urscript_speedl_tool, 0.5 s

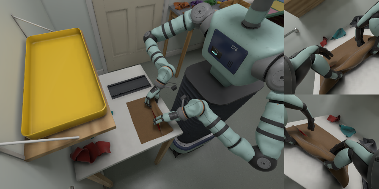R 81 692 439, 12 96 -26, -92 0 -40, 20, tips 13 22 104, 18 55 105, 4 56 105. L 116 678 335, -34 93 17, 88 26 39, 56, tips 13 -5 104, 18 -73 105, 3 -74 105. Base. Camera 709, 2 80 59, 100 -3 0

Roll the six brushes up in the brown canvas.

speedl(in_tool([0.000, 0.000, 0.000, 0.00, 0.00, 0.00]), a=5) # right
rq_move(193) # right
set_thumb([0.000, 0.000, 0.000]) # right
set_index([0.000, 0.000, 0.000]) # right
set_middle([0.000, 0.000, 0.000]) # right
speedl(in_tool([0.000, 0.000, 0.000, 0.00, 0.00, 0.00]), a=5) # left
rq_move(77) # left
set_thumb([0.000, 0.000, 0.000]) # left
set_index([0.000, 0.000, 0.000]) # left
set_middle([0.000, 0.000, 0.000]) # left
set_base([0.000, 0.000, 0.000])
